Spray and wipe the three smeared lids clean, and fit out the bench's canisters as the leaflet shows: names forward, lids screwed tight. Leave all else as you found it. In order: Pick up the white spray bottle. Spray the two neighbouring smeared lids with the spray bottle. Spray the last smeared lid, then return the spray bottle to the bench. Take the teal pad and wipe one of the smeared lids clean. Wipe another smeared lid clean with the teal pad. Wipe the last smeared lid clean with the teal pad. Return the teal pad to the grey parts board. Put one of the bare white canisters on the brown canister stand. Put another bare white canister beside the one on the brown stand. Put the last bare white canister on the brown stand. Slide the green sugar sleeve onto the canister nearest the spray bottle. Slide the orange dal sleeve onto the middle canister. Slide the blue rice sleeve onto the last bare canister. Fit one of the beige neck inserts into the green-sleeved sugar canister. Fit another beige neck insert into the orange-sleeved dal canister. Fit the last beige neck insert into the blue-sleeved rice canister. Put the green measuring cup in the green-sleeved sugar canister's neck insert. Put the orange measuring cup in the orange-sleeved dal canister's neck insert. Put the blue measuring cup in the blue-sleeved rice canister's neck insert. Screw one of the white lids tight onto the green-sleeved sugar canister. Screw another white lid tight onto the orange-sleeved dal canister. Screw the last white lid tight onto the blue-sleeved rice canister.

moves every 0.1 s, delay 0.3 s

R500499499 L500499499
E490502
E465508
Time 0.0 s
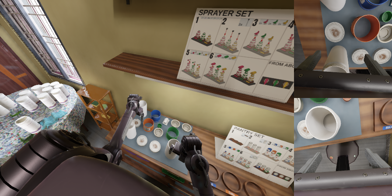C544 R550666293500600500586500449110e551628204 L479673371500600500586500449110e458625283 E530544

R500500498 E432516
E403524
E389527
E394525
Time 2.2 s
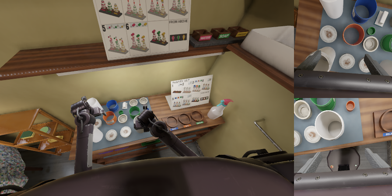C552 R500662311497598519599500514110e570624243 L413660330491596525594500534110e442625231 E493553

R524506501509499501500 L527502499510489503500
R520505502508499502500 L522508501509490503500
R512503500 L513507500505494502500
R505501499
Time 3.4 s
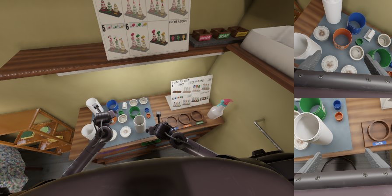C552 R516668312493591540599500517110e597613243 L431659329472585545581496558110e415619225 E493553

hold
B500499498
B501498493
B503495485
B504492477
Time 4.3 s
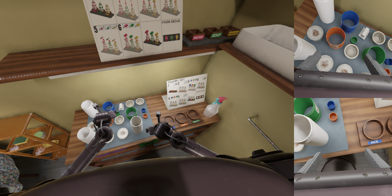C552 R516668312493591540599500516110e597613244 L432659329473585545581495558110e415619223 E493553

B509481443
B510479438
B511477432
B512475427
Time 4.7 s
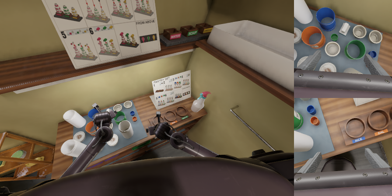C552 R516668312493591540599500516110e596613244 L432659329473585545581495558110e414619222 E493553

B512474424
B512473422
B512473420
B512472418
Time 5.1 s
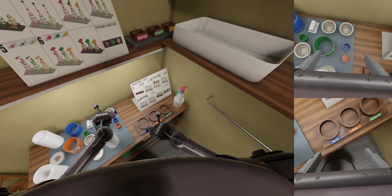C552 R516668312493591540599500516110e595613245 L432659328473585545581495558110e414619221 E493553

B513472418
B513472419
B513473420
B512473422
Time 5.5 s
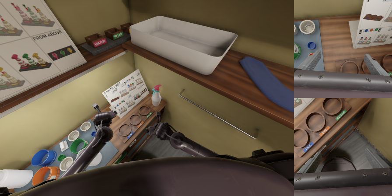C552 R516668312493591540599500516110e595613245 L432659328473585545581496558110e414619220 E493553

B512474424
B511476427
B511477431
B510478437
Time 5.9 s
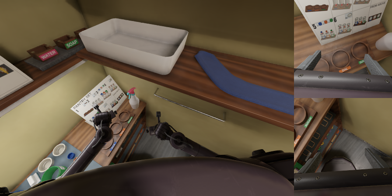C552 R516668312493591540599500517110e595613244 L432659328472585545581496558110e414619221 E493553

B509480443
B508483448
B508485454
B507487461
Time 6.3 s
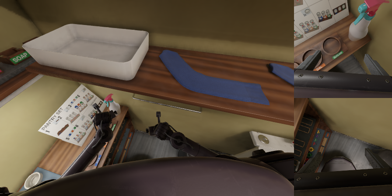C552 R516668312493591540599501517110e595613244 L432659328472585545581496558110e413619222 E493553

B505490469
B504493477
B503495484
B501497492
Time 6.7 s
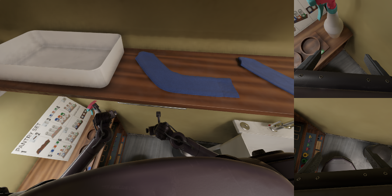C552 R516668312493591540599501517110e596613243 L431659328472585545581496558110e414619223 E493553

hold
hold
hold
hold
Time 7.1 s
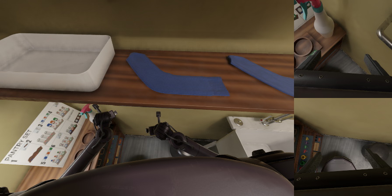C552 R516668312493591540599501517110e597613243 L431659328472585545581496558110e414619224 E493553

hold
hold
hold
hold
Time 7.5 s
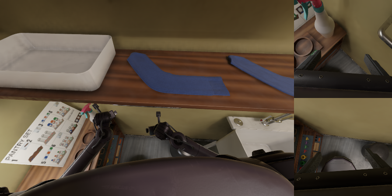C552 R516668312493591540599500517110e597613243 L432659329473585545581496558110e415619225 E493553

R509501500504499501500 L498511502503495502500
R519504501508499501500 L496522506507490504500
R524505501510499502500 L490526509508488506500
R526504502510498502500 L485527509507487507500
R527504502510498502500 L482526508507487508500
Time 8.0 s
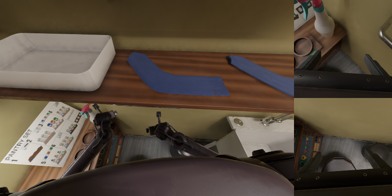C552 R518668312492590542599500517110e600612244 L432661329470584545579495561110e415619226 E493553

R526504501511498502500 L479526506507487508500
R526504500511499502500 L477526506505487508500
R526504501511499502500 L477526506504486509500
R526505502511498502500 L477525506504486509500
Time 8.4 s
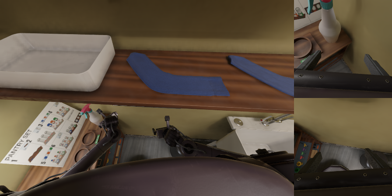C552 R528670313489583555598500519110e613599249 L425673333453575547567495574110e416620233 E493553

R525506502511498502500 L477526505503487509500
R522507501509499502500 L480524504502488508500
R517507500508499501500 L485521502501490507500
R509505500505499501500 L491512499500495504500
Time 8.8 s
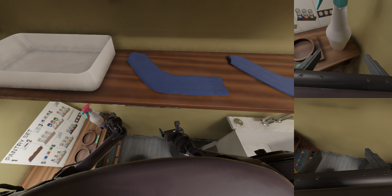C552 R540672314485572567598500522110e619591248 L415685337435564540550497586110e426622243 E493553

hold
L498500498500500500500
hold
hold
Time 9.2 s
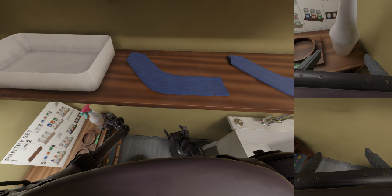C552 R547675315482564575597500524110e620588245 L408694338423556531538500592110e436621252 E493553

hold
hold
hold
R498499498 L498499498
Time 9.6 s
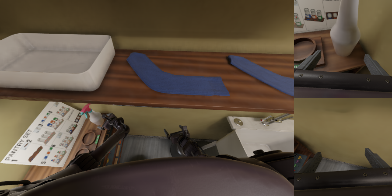C552 R547675315482564575597500524110e621588246 L408694338423556531538500593110e437621253 E493553

hold
L498500499
hold
hold
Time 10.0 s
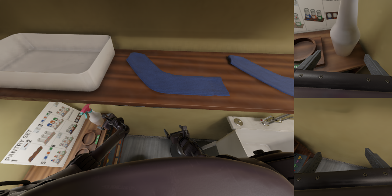C552 R547675315482564575597500524110e620588246 L408694338423556531538500592110e436621253 E493553

L490502504
L481505509
L477506510
L478506510
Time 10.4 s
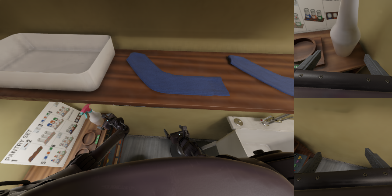C552 R547675315482564575597500524110e620588246 L408694338423556531538500592110e436621253 E493553

L479506508
R500499499 L480506507
L481505507
L481505506
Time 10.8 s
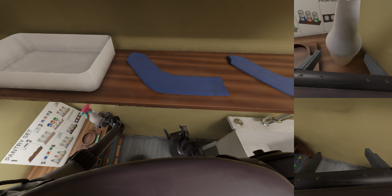C552 R547675315482564575597500524110e621588246 L398697343423556531538500593110e435620256 E493553

L482505506
L483505505
L490502503
hold
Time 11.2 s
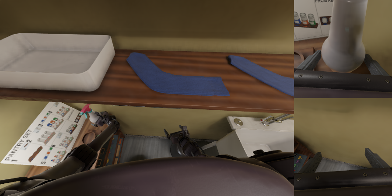C552 R547675315482564575597500524110e621588246 L390700346423556531538500593110e434618261 E493553

hold
L499499497500500500496
L499499498
hold
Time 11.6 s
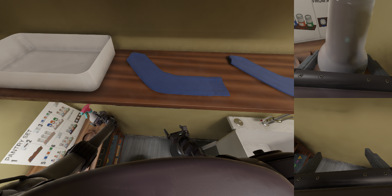C552 R547675315482564575597500524110e621588245 L386701348423556531538500592110e434616264 E493553

hold
L500499499500500500496
hold
L500499499500500500496
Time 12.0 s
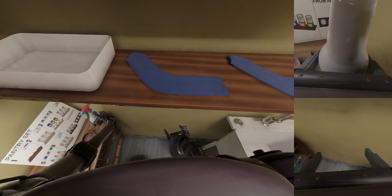C552 R547675315482564575597500524110e621588246 L386701348423556531538500593106e434616264 E493553

hold
L500499499501500500496
hold
L499500498500500500496
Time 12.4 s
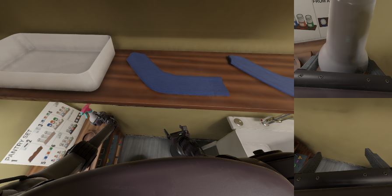C552 R547675315482564575597500524110e621588246 L386701348423556531538500593098e434616264 E493553

hold
L499499498500500500496
hold
L499499499500500500496
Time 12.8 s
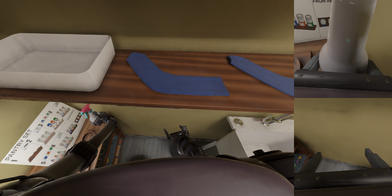C552 R547675315482564575597500524110e621588246 L386701348423556532538500593091e434616264 E493553

Le498498502
L499499499500500500496
hold
L500499499500500500496
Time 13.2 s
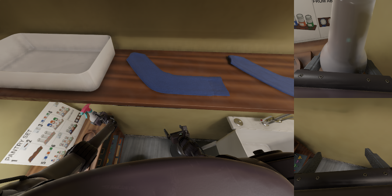C552 R547675315482564575597500524110e621588246 L386701348423556532538500593088e434616264 E493553

hold
R499500499 L500493498500501500496
R499502499500498501500 L500480497501502500500
R495505498501495503494 L501472493502506499496
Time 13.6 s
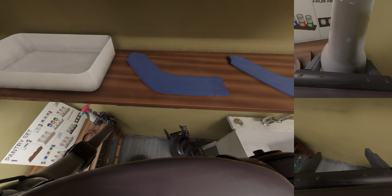C552 R547675315482564575597500524110e621588246 L386701348423556532538500593085e433616264 E493553

R489507497501490504500 L505473486504511499500
R484508495500488506500 L509476480505514499506
R479506494500486507500 L514479477506516498500
R476504492500485507500e500499509 L517482474506518497506e465490449
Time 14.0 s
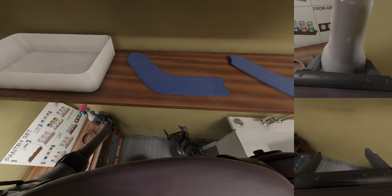C553 R546677314476563574596503529110e621588245 L387693345426556538544498590083e426619254 E493553

R475502491499485507500 L520486472506518497500e466484453
R474501491498484507500 L523489472506518497500
R474500490498484507500 L525491472506518497500
R475499490498485507500 L526493471505518496500
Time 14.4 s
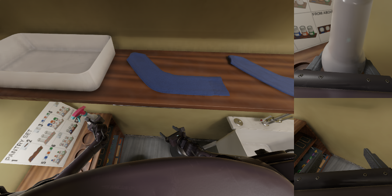C552 R536680312455559566587512549104e621588249 L393685335440555559565490575082e411618230 E493553

R475498489498485508500 L528495471505518496506
R475497489498485508500 L528496471505518496500
R475497490497484507500 L529498472504518495500
R475497489497484506500 L530500472504518495500
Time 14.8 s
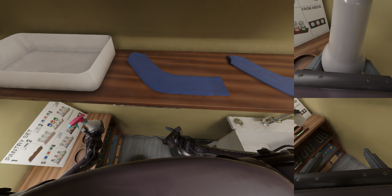C552 R525680309434555552571522567104e620588252 L405681323462552577582480554082e399608214 E493553

R476497489497485506500 L530501472504518495500e485481495
R476497488496485507500 L531502472503518495500
R477497488496484506500 L532502472503518495500
R477496488496484506500 L532503472503518495500
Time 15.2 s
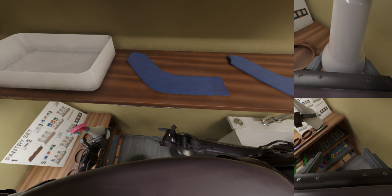C552 R514679304419549532551532580104e618590256 L418681310489549587591471528082e392598206 E493553

R477496488495485506500 L532504473502517495500
R478496488495485505500 L533505474502517494500
R480496490496486505500 L531504476502516494500
R484496492496488504500 L525504480501514496500
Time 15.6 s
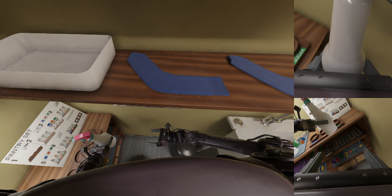C552 R503677299409541509527541587104e614594262 L432683298517545588593463501082e387592205 E493553

R491498494 L514502488500508498500
L505500495
R501499498500500500500
hold
